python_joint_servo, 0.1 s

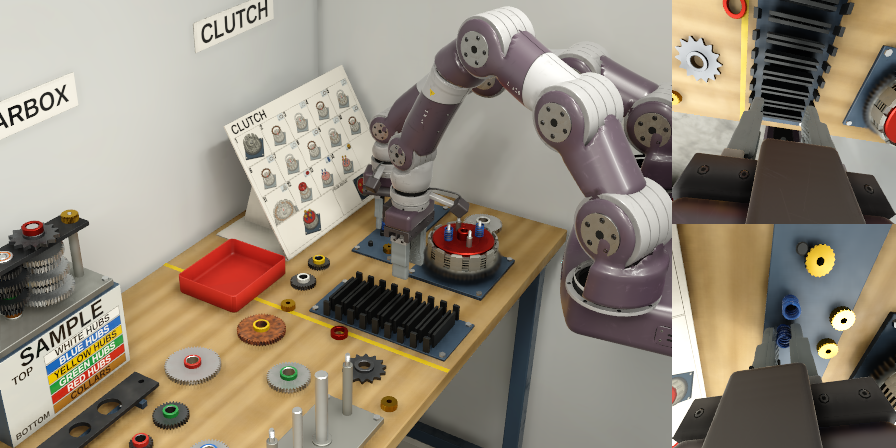R joints 10 72 14 49 0 45 68, 583 -282 31, 0 0 -100, -98 -21 0, 17. L joints -25 38 19 96 0 28 17, 427 14 135, -1 0 -100, -14 -99 0, 45. Torso joints 855. Base. Camera -35 1343 1019, 36 -79 -50, -91 -41 0
right.servo_j([0.175, 1.263, 0.237, 0.854, 0.000, 0.782, 1.186])
right.gripper.move(0.017)
left.servo_j([-0.444, 0.655, 0.330, 1.669, 0.006, 0.492, 0.300])
left.gripper.move(0.045)
torso.move(0.855)
base.move(0.000, 0.000, 0.000)

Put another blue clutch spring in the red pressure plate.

right.servo_j([0.175, 1.253, 0.239, 0.861, 0.000, 0.784, 1.185])
right.gripper.move(0.011)
